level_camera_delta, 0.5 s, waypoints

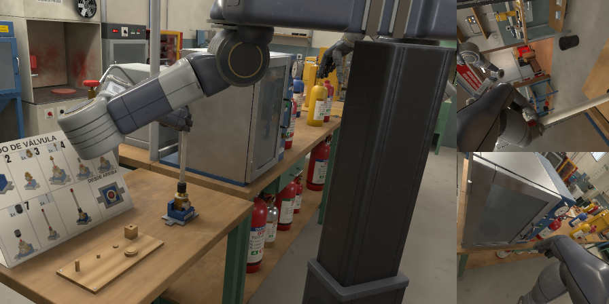R 366 142 1316, 0 100 0, -36 0 93, 96, tips 15 -12 123, 21 106 124, 4 106 125, -13 107 122, -28 104 102. L -105 294 1061, 34 48 81, -92 -2 40, 3, tips 18 -30 124, 17 -53 126, 6 -45 63, -10 -43 56, -22 -42 51. Base. Camera 596, 2 32 95, 100 -8 0

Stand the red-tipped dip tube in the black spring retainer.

R500500500500500500500 L500506500500500500497t500491498i501509497r500500500l500500500
